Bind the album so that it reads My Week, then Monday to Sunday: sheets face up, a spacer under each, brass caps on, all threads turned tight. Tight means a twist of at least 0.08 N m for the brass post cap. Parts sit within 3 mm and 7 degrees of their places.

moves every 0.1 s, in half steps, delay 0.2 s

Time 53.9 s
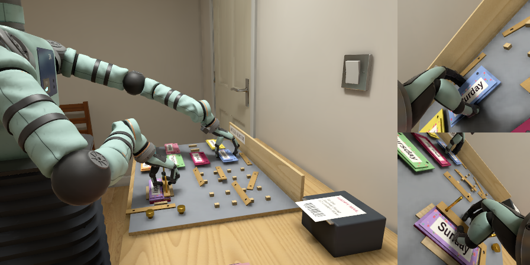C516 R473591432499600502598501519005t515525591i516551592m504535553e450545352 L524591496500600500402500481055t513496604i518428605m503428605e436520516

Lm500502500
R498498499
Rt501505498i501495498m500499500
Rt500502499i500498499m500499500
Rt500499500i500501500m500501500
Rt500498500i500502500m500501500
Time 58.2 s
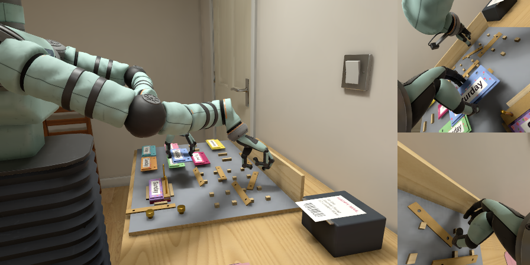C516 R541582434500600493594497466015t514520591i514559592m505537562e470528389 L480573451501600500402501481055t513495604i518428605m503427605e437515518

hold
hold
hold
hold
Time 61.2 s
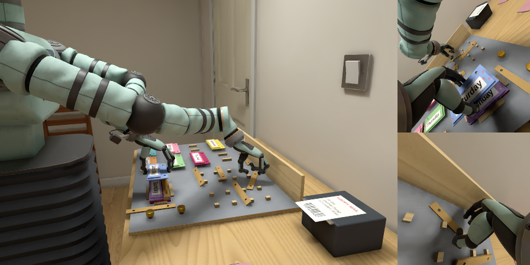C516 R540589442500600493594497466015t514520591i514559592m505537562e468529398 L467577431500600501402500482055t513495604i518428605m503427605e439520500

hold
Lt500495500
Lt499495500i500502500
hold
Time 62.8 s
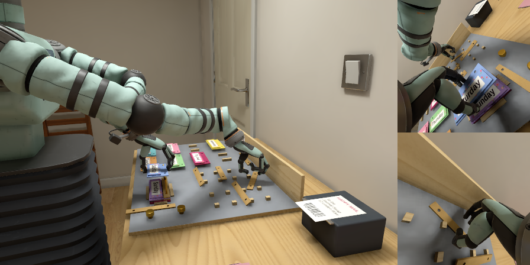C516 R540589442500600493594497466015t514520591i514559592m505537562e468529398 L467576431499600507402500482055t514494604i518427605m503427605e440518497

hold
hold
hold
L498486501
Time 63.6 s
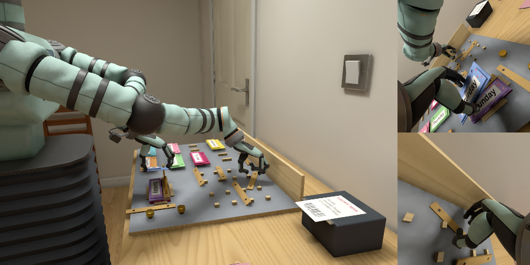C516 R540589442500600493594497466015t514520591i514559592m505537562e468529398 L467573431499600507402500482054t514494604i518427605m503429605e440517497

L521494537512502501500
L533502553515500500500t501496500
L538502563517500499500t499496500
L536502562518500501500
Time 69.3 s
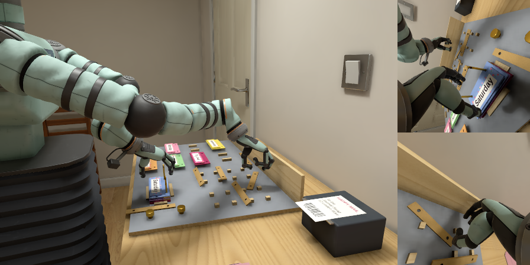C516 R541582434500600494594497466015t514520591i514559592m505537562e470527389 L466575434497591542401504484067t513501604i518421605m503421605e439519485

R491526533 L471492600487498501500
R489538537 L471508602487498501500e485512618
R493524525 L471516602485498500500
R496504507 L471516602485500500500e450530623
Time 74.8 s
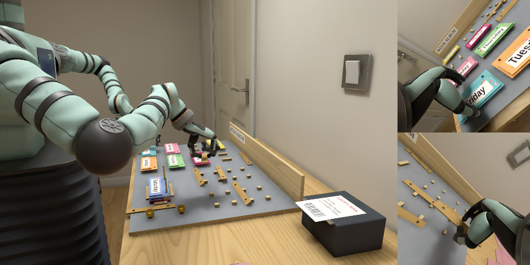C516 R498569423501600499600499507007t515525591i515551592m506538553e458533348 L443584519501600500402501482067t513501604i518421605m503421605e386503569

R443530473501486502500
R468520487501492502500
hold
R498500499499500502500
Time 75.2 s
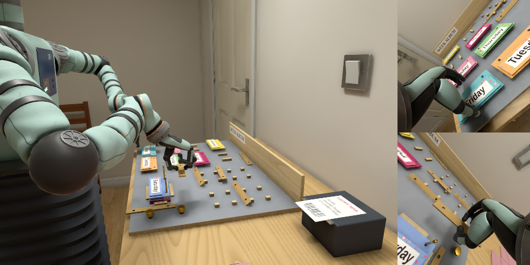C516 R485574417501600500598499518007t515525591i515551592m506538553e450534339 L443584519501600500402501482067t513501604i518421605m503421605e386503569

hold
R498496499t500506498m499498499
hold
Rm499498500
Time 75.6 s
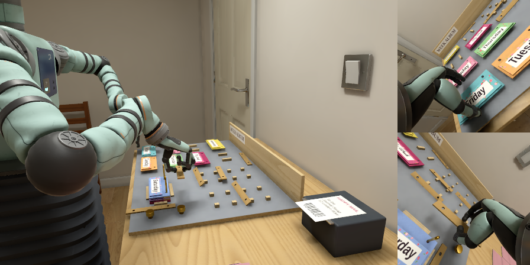C516 R485574417500600500598500518006t515525591i515551592m505537552e450534339 L444584519501600500402501482067t513501604i518421605m503421605e386503569

hold
Rm500499501
Rm500499501
hold
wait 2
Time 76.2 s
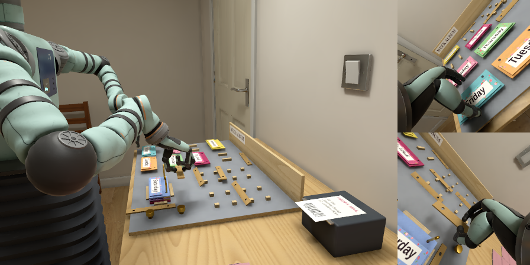C516 R485574417500600500598500518005t515525591i515551592m504534553e450534339 L443584519501600500402501482067t513501604i518421605m503421605e386503569

hold
hold
hold
R500500500
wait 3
R480498517506498502500 L501510498499498502500
R460498536513498504500e500516515 L501522498
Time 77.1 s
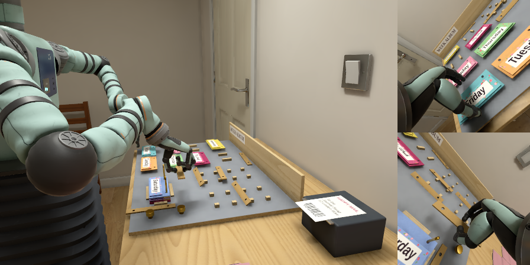C516 R486574417500600500598500518005t515525591i515551592m504534553e450534339 L443584519501600500402501482067t513501604i518421605m503421605e386503569

R454500543515498504500 L499524498
R456500544513496504500 L498518499
R465500534512496503500 L498510499
R475502522508498502500 L498506499
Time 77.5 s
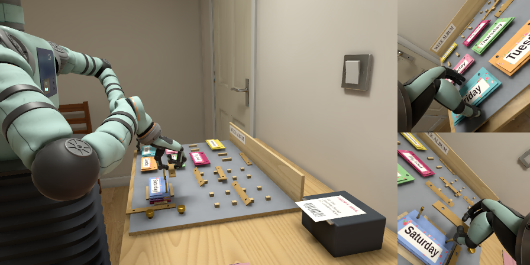C516 R476575428496599511598501521005t515525591i515551592m504534553e450539343 L444590519500600500402500481067t513501604i518421605m503421605e387506568

R485504510
R493506504502500501500
R498506501 L499498498
R498504499502500501500
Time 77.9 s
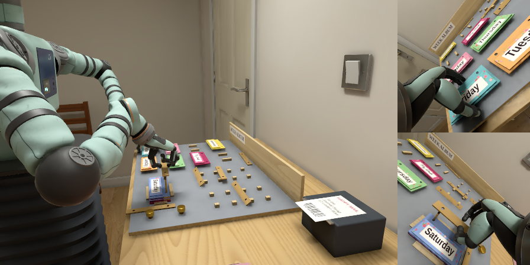C516 R473576430496599514598501521005t515525591i515551592m504534553e448542345 L444591519500600500402500481067t513501604i518421605m503421605e387507568

R498504499
R499504498
R499504498
R498504499
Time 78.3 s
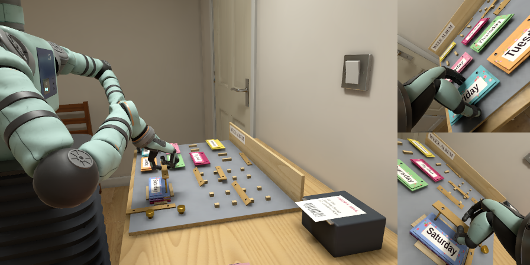C516 R473578430495599514598502521005t515525591i515551592m504534553e448542344 L444591519500600500402500481067t513501604i518421605m503421605e387507568

hold
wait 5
L501498498
hold
hold
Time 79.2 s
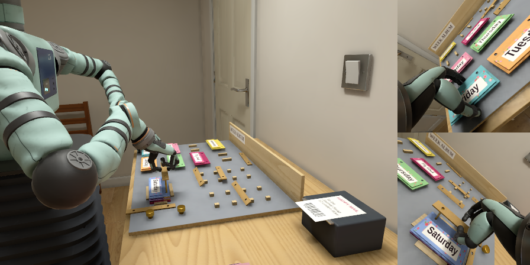C516 R473579430495599514598502521005t515525591i515551592m504534553e447542344 L444591519500600500402500481067t513501604i518421605m503421605e387507568

hold
R499508498 Lt500494500i500506500m500505500
R499522498 L498496499
R498530499 Li500506500m500505500
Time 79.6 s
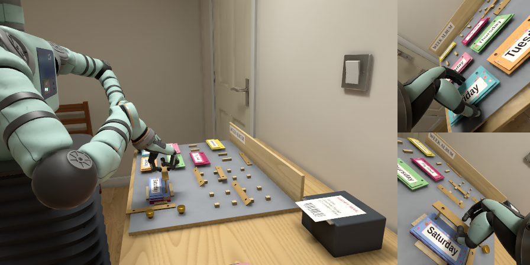C516 R473580430495599514598502521005t515525591i515551592m504534553e447542344 L444591519500600500402500481065t513500604i518422605m503422605e387507568

R498534499 Lt499495500i500506500m500505500
R498532499 Lt499495500i500506500m500505500
R498528499 Lt500499500i499500500m500505500
R498514499 Lt500495500i500502500m500501500
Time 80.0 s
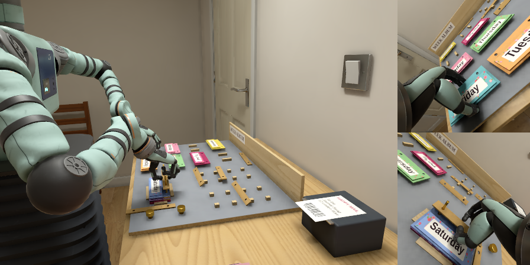C516 R473587430495599514598502521005t515525591i515551592m504534553e445545344 L444591519500600500402500481055t513496604i518428605m503428605e387507568

Lt501493500i500503500
Li500504500
hold
hold
Rt500503499i500497499
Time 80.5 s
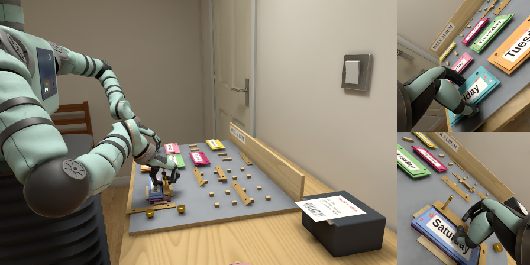C516 R473589430495599514598502521005t515525591i515551592m504534553e444545344 L444591519500600500402500481055t513495604i518428605m503427605e387507568

Rt500501500i500499500
Rt500499500i500501500
Rt500498500i500502500
Rt500497500i500503500
Rt499494501i499508500m500501504
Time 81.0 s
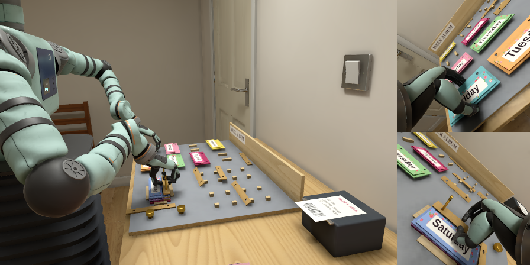C516 R473589430495599514598502521006t515524591i515551592m504534553e444545344 L444591519500600500402500481055t513495604i518428605m503427605e387507568

Rt499497500m501501506
Rm501501506
Rt500500499m500501505
hold
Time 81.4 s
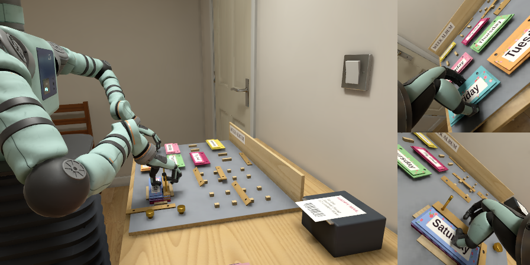C516 R473589430495599514598502521015t514520591i514559592m505535559e444545344 L444591519500600500402500481055t513495604i518428605m503427605e387507568

Rm500501502 L499488496
L503476490
L512468474e523492494
L524464446e548502485
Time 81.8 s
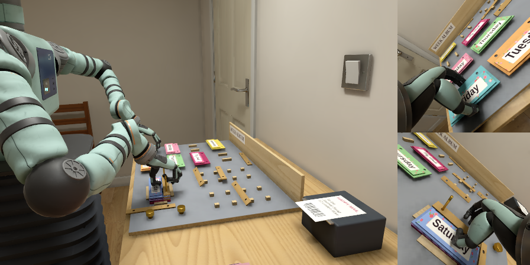C516 R473589430495599514598502521015t514520591i514559592m505536562e444545344 L445588517500600500402500481055t513495604i518428605m503427605e388506568

R501486498 L536466425e568516472
R506466495 L544470413e581524459
R523450492496500499500 L546472405e588524448
R547444489490502497500 L547474403e588522440
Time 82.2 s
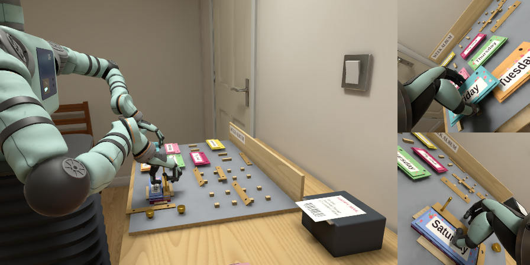C516 R474585430495599514598502521015t514520591i514559592m505536562e445544344 L454581500500600500402500481055t513495604i518428605m503427605e402509562

R571450485488506497500 L547474403e584520433
R587464481487508496500 L546474405e577514427
R593476479483508495500 L546474405e570508422
R593480479483506495500 L546472405e565502419
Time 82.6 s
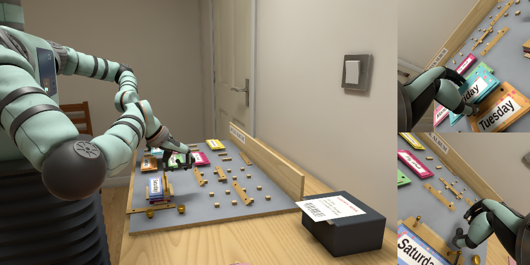C516 R492576426498600504599501517015t514520591i514559592m505536562e453537346 L464576479499600500402499481055t513495604i518428605m503427605e421513547

R593482479483506493500 L546474405e557500417
R596482478483508493500 L544476405e550500413
R589482480485508494500 L541484414499502498500e538504417
R577484485485506494500 L535498429e527508429
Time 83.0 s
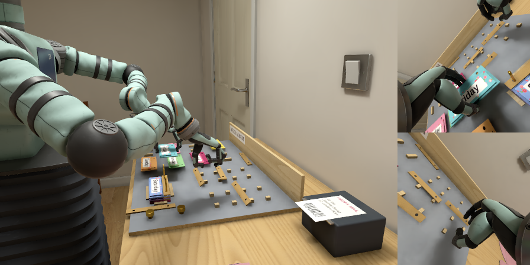C516 R511573421501600493599500512015t514520591i514559592m505536562e461531351 L474572460499600501402499481055t513495604i518428605m503427605e434514527

R553488490489504495500 L522506452
R522492496 L507502481
hold
hold
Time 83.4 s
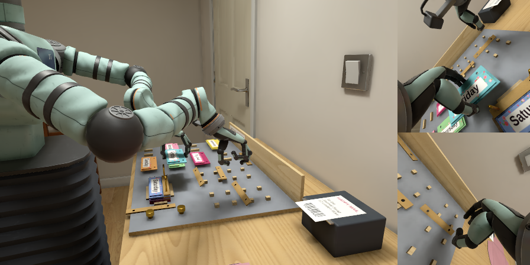C516 R523571418503599485600498509015t514520591i514559592m505536562e465528356 L480573449500600500402500482055t513495604i518428605m503427605e438515516

hold
hold
L499498502
R497498503 L499498504
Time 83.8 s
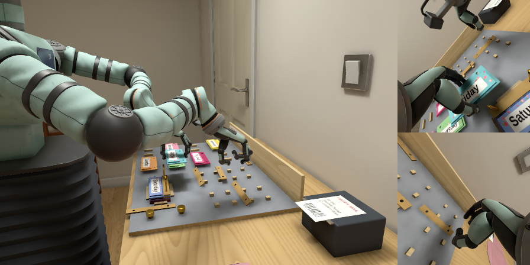C516 R523571418504599485600498509015t514520591i514559592m505536562e465528355 L479573449500600500402500482055t513495604i518428605m503427605e438515516

hold
hold
hold
L479496473
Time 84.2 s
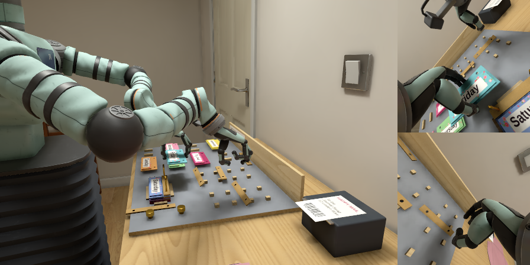C516 R523571419504599485600498509015t514520591i514559592m505536562e465528356 L480573449500600500402500482055t513495604i518428605m503427605e438515517

L462498443
L455498433502500501500t499494500
L456498435501498502500
L464502450
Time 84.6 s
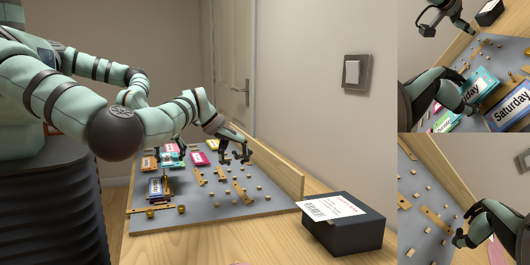C516 R523571419504599485600498509015t514520591i514559592m505536562e465528356 L472573438500600501402500482055t513495604i518428605m503427605e439517508

L476504468
L486502483
L493502494
L496504499
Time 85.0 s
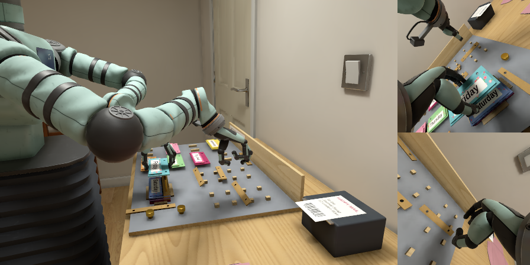C516 R523571419504599485600498509015t514520591i514559592m505536562e465528356 L468574431499600501402499481055t512495604i518428605m503427605e439518500

L496504501
hold
L498498501t501494500m500502499
hold
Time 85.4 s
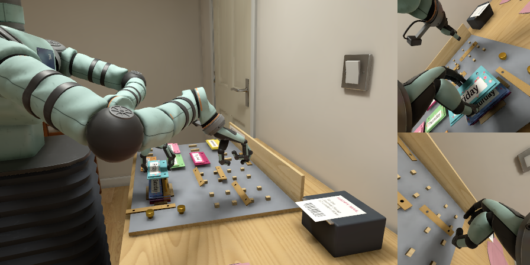C516 R523571419504599485600498509015t514520591i514559592m505536562e465528356 L468575431499600501402499481055t512495604i518428605m503427605e439519500

hold
R494496519
R490496541 L496496499500502500500
R485496558 L496498501
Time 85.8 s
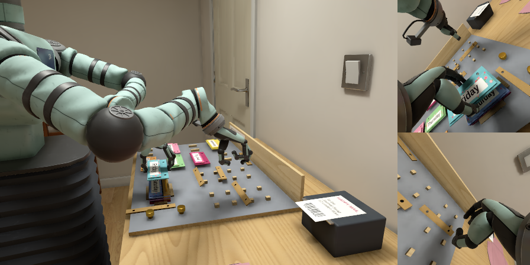C516 R523571421504599485600498509015t514520591i514559592m505536562e465528357 L468575431499600501402499481055t512495604i518428605m503427605e439519500

R483496572e514506558 L498500501
R483496580e514504568 L498504501
R482496582e510506574 L498506501
R482496576e507504569
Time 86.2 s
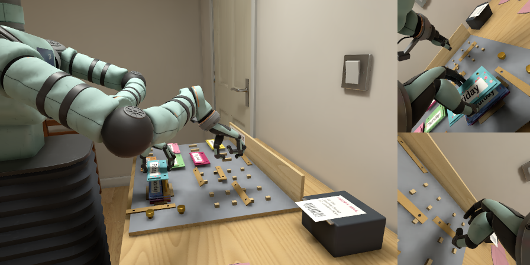C516 R520571435503599485600498509015t514520591i514559592m505536562e468530370 L468576431499600501402499482055t513495604i518428605m503427605e439520500

R484496562
R490496535
R495494511
hold
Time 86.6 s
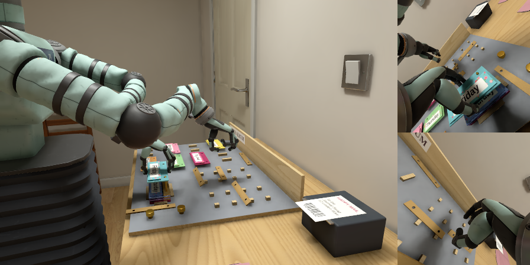C516 R517571448504599485600498509015t514520591i514559592m505536562e469531381 L468577431499600501402499482055t513495604i518428605m503427605e439520500

hold
R498498499
hold
Lt503494500i500503500m500502500
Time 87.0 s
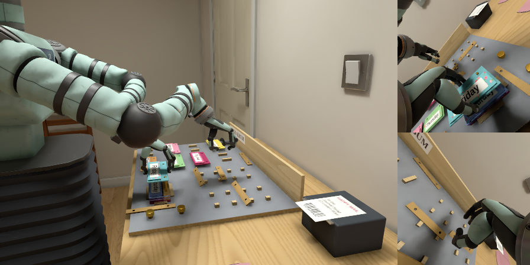C516 R517571448504599485600498509015t514520591i514559592m505536562e469531381 L468577431499600501402499482055t513495604i518428605m503427605e439520500

hold
hold
hold
Lt500495500
Li500502500
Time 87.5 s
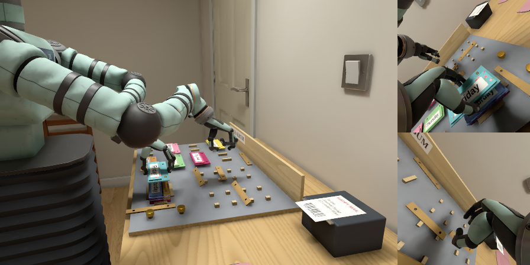C516 R517571448504599485600498509015t514520591i514559592m505536562e469531381 L468577431499600501402499482055t515495604i518427605m503427605e439520500

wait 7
L496496501
hold
hold
L498484499
L498474499
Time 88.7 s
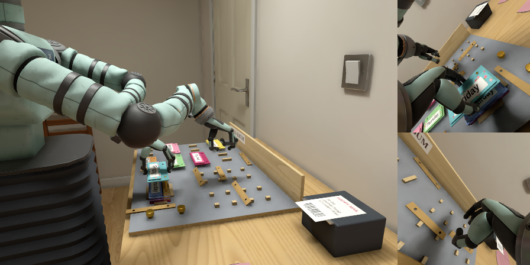C516 R517571448504599485600498509015t514520591i514559592m505536562e469531381 L467577431499600501402499482055t515495604i518427605m503427605e439520500

L497484503496498499500
L499500504492498498500
L499504502494498498500
L498504501
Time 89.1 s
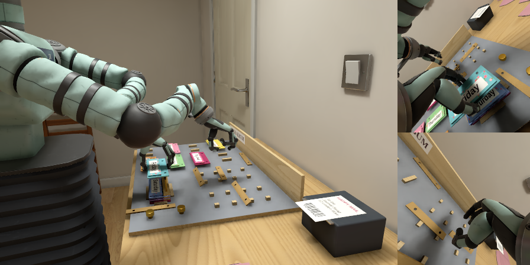C516 R517571448504599485600498509015t514520591i514559592m505536562e469531381 L468575431500600497402499481055t515495604i518427605m503427605e439519501

L498502501498500499500
L498498501
hold
hold
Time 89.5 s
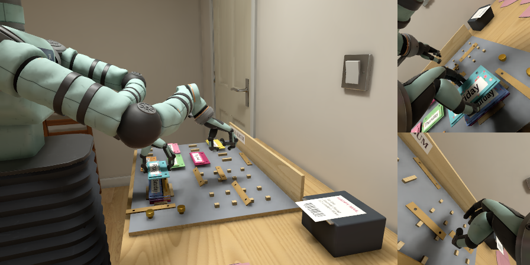C516 R517571448504599485600498509015t514520591i514559592m505536562e469531381 L468575431500600496402499481055t515495604i518427605m503427605e439520502

hold
L498498499
L496500499
L496502501
L498504501
L498506501
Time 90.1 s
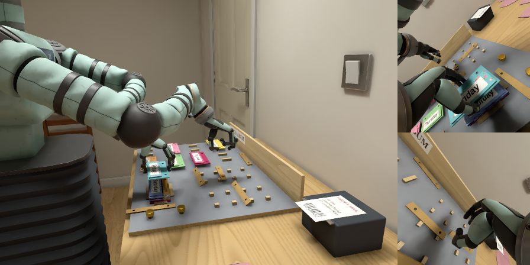C516 R517571448504599485600498509015t514520591i514559592m505536562e469531381 L467576431500600496402499481055t515495604i518427605m503427605e439521502

hold
hold
hold
L498508501e501498498
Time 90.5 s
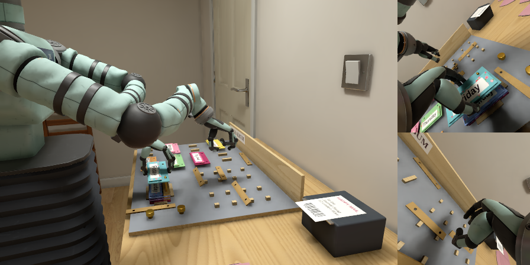C516 R517571448504599485600498509015t514520591i514559592m505536562e469531381 L467577431500600496402499481055t515495604i518427605m503427605e438521501

L498518501
L498526499
L498534499
L498532501t501496500
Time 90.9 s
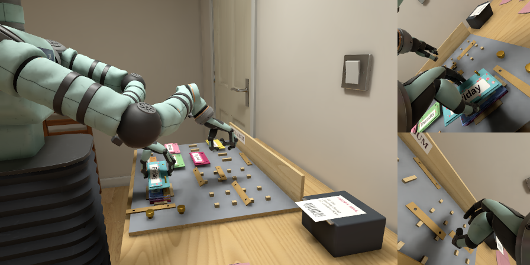C516 R517571448504599485600498509015t514520591i514559592m505536562e468531381 L467581431500600496402499481052t514494604i518428605m503429605e438522501

L498524501
L498512501t501499500
hold
L498496501t501500500
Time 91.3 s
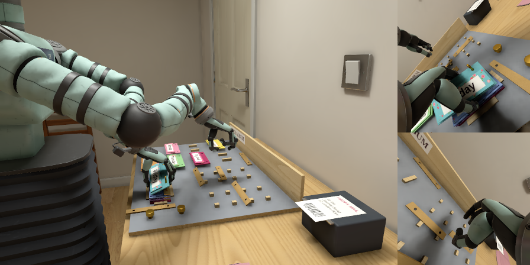C516 R517571448504599485600498509015t514520591i514559592m505536562e468531381 L468587431500600496402500481048t515490604i518430605m503429604e436525500

hold
L500498500t501500500
hold
Lt501500500
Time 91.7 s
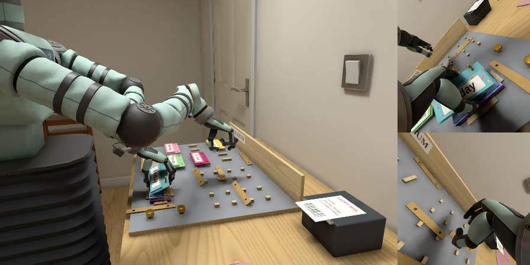C516 R518571448504599485600498509015t514520591i514559592m505536562e469531381 L468587431500600496402499481048t516490604i518430605m503429604e437525500

hold
L498496501t500499500
Lt500501500i500499500m500499500
L498494501t500502500i500498500m500498500
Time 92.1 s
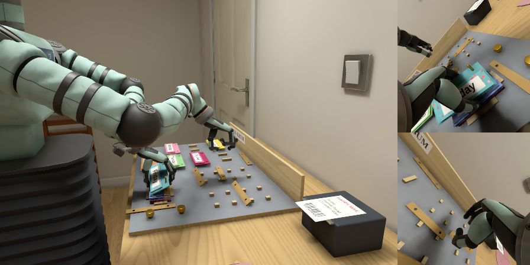C516 R517571448504599485600498509015t514520591i514559592m505536562e468531381 L468586431500600496402499481048t517490604i518430605m503429605e437525500

Lt500503500i500497500m500497500
Lt499504500i500497500m500497500
L498496499501500498500t498509500i500492500m500492500
L496494499504500493500t497508500
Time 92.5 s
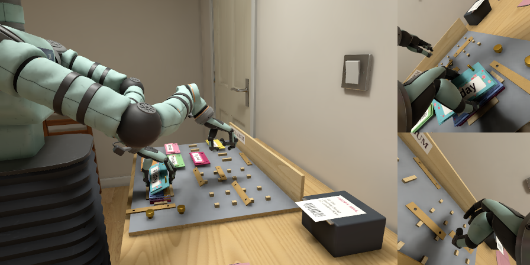C516 R517571448504599485600498509015t514520591i514559592m505536562e468531381 L468586431500600496402499481053t516493604i518427605m503427605e437525500

L496492499509502490500
L496490499515502485500t498503500m500499501
L496488499518502480500m500500501
L496488499519502476500
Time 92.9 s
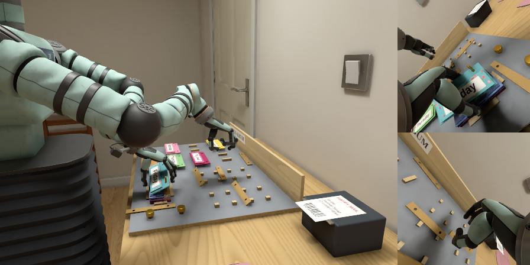C516 R517571448504599485600498509015t514520591i514559592m505536562e468531381 L468585431507600503402508482068t513501604i518420605m503420605e437525498

L494488498521502477500
L494488498522502475500e489520474
L494488498521504477500e480534482
L494490500518502480500e479538488
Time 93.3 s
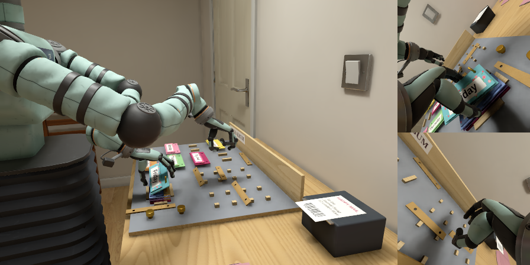C516 R517571448504599485600498509015t514520591i514559592m505536562e468531381 L468583431525595518405528486069t513502604i518420605m503420606e435528492

L496492501513502485500e479532492
L496494499507502490500e485524496
L498496501504500493500
hold
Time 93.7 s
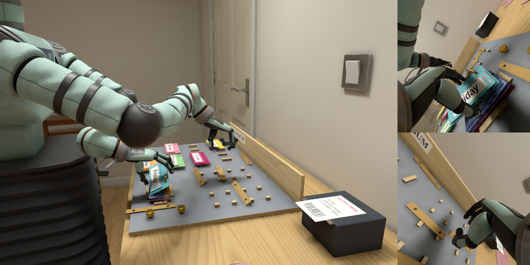C516 R517571448504599485600498509015t514520591i514559592m505536562e469531381 L468581430537589527409540492069t513502604i518420605m503420606e431535490

hold
Lt500498500i500502500m500501500
Lt500495500i500506500m500505500
Lt500495500
Lt500495500i500506500m500505500
Lt500495500i500506500m500505500
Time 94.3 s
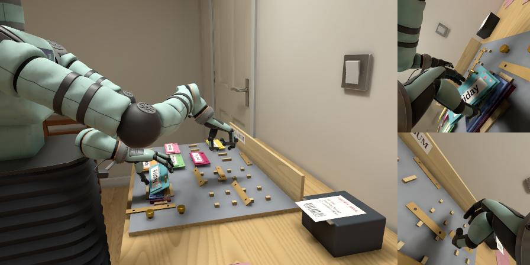C516 R517571448504599485600498509015t514520591i514559592m505536562e469531381 L468581431538588528409541492062t513499604i518424605m503423606e431536489

Lt500495500i500505500m500505500
Lt499500500i500501500m500505500
Lt500497500i500502500m500500499
Lt500494500i500504500m500500499
